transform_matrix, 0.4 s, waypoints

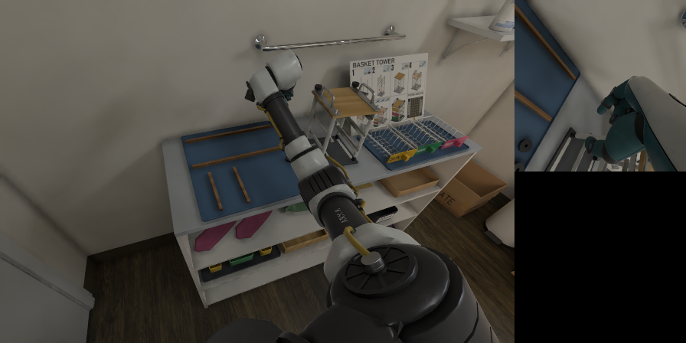R 522 -619 201, -18 -38 -91, 92 -40 -2, 22, tips 15 21 124, 15 73 125, 6 43 74, -10 40 66, -21 39 59. Base. Head -43 43. Camera 84 -62 627, 49 -50 -72, -68 -73 4
matrix: 0.357 0.916 -0.184 0.522 0.833 -0.402 -0.380 -0.619 -0.422 -0.018 -0.907 0.201; gripper: 0.022; thumb: 0.015 0.021 0.124; index: 0.015 0.073 0.125; middle: 0.006 0.043 0.074; ring: -0.010 0.040 0.066; little: -0.021 0.039 0.059
base: 0.000 0.000 0.000
head: -0.751 0.750

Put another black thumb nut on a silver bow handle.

matrix: 0.690 0.605 -0.397 0.484 0.524 -0.796 -0.303 -0.613 -0.499 0.001 -0.867 0.043; thumb: 0.015 0.022 0.124; middle: 0.006 0.044 0.074
head: -0.749 0.748
